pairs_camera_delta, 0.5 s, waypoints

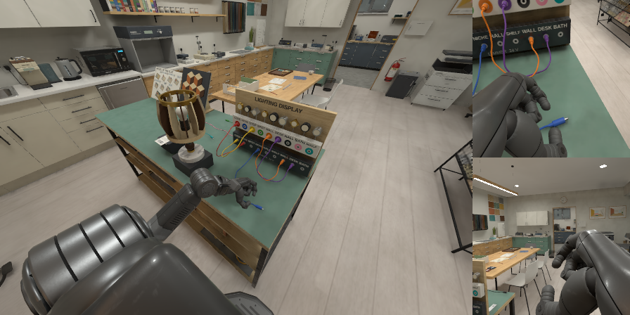R 510 167 20, -26 -18 95, 58 -82 0, 15, tips 17 26 106, 17 68 108, 7 44 74, -10 40 66, -22 39 60. L 61 164 602, 49 79 38, -52 61 -60, 15, tips 18 -26 107, 17 -68 108, 7 -44 74, -10 -41 66, -21 -39 60. Base. Head 37 41. Camera 613, 0 -75 -66

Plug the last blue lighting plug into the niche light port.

R: position x=+0 y=+0 z=+0 grip=-1 thumb thumb_x=+0 thumb_y=+0 thumb_z=+0 index index_x=+0 index_y=+0 index_z=+0 middle middle_x=+0 middle_y=+0 middle_z=+0 ring ring_x=+0 ring_y=+0 ring_z=-1 little little_x=+1 little_y=+0 little_z=-1 | L: position x=+27 y=+40 z=+58 rotation rx=-1.8 ry=-5.1 rz=+0.6 grip=-1 thumb thumb_x=+0 thumb_y=+0 thumb_z=+0 index index_x=+0 index_y=+0 index_z=+0 middle middle_x=+0 middle_y=+0 middle_z=+0 little little_x=+0 little_y=+0 little_z=+0 | base forward=+0 left=+0 turn_left=+0.0
